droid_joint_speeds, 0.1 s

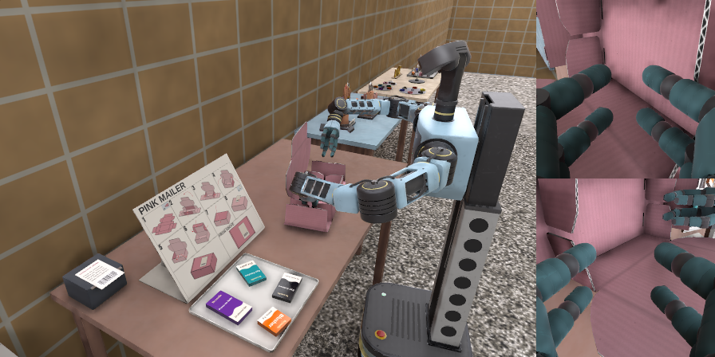R joints 66 68 -63 110 124 -64 -56, 449 -139 166, 2 79 -62, 2 62 79, 40, tips 19 -28 131, 19 28 131, -19 28 131, -19 -35 131. L joints 90 62 -105 105 -38 47 102, 453 106 94, -2 -82 -57, 1 57 -82, 21, tips 18 19 131, 19 -18 131, -19 -18 131, -19 16 131. Torso joints 601. Base. Camera 220 1323 789, 28 -84 -46, -95 -31 -2

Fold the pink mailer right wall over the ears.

[-0.42, 0.30, 0.00, -0.39, 0.22, -0.17, -0.85, 0.65, 0.000, 0.000, 0.000, 0.000, 0.000, 0.000, 0.000, 0.000, 0.000, 0.000, 0.000, 0.000, 0.00, 0.00, 0.00, -0.01, 0.00, 0.00, 0.00, 0.72, 0.000, 0.000, 0.000, 0.000, 0.000, 0.000, 0.000, 0.000, 0.000, 0.000, 0.015, 0.003, 0.000, 0.000, 0.000, 0.00]
